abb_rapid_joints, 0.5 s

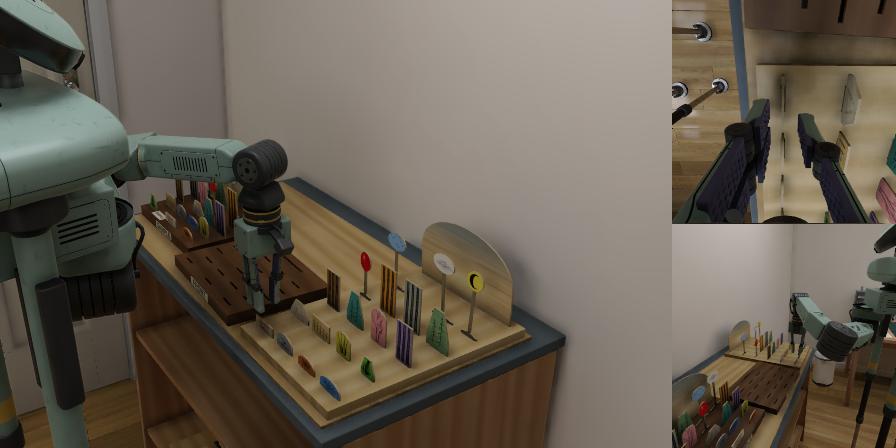R joints -67 96 71 139 71 97 25, 524 -17 100, 0 0 -100, 99 -16 0, 24. Torso joints 617. Base. Camera -196 -957 784, 62 66 -42, 73 -68 1
MoveAbsJ [-67.4,96.5,70.8,139.1,71.2,97.4,25.3], vmax, fine, tool0;
g_MoveTo 24.0;
Set_torso [617.3];
Set_base [0.0,0.0,0.0];

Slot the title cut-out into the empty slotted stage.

MoveAbsJ [-68.2,93.8,77.5,141.3,77.9,94.8,25.3], vmax, fine, tool0;
